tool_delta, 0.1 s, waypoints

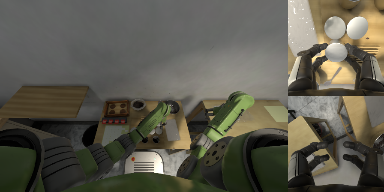R 492 666 266, 0 100 0, -90 0 43, 34, tips 18 -25 131, 18 25 131, -18 25 130, -18 -25 130. L 122 800 284, 0 100 1, -100 0 1, 41, tips 19 29 145, 18 -28 145, -18 -27 145, -18 29 146. Base. Head 0 55. Camera 855, 0 82 57, 100 0 0

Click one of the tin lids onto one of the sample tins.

R498500502500500500499i500500500m500500500r500500500 L499503461500502500486t499478493i500531488m500531488r500469488 B500499500 E499500
